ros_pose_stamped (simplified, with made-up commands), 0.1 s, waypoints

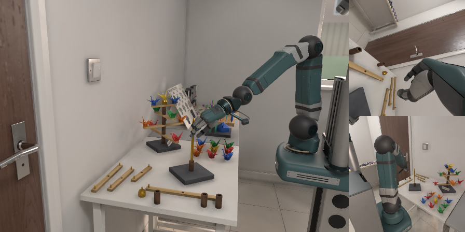R 453 333 206, 57 4 -82, 33 90 28, 15, tips 15 25 124, 15 68 125, 7 43 74. Base. Camera 193 1266 506, 34 -91 -23, -93 -36 3
pose: {position: {x: 0.4534, y: 0.3333, z: 0.2061}, orientation: {x: 0.205, y: 0.931, z: 0.085, w: 0.290}}
gripper: {position: 0.0154}
thumb: {thumb_x: 0.0150, thumb_y: 0.0254, thumb_z: 0.1242}
index: {index_x: 0.0154, index_y: 0.0683, index_z: 0.1253}
middle: {middle_x: 0.0065, middle_y: 0.0432, middle_z: 0.0741}
base: {forward: 0.0000, left: 0.0000, turn_left: 0.000}

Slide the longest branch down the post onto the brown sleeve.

pose: {position: {x: 0.4297, y: 0.3671, z: 0.1561}, orientation: {x: 0.094, y: 0.926, z: 0.069, w: 0.360}}
thumb: {thumb_x: 0.0148, thumb_y: 0.0260, thumb_z: 0.1243}
index: {index_x: 0.0153, index_y: 0.0681, index_z: 0.1252}
middle: {middle_x: 0.0065, middle_y: 0.0432, middle_z: 0.0743}
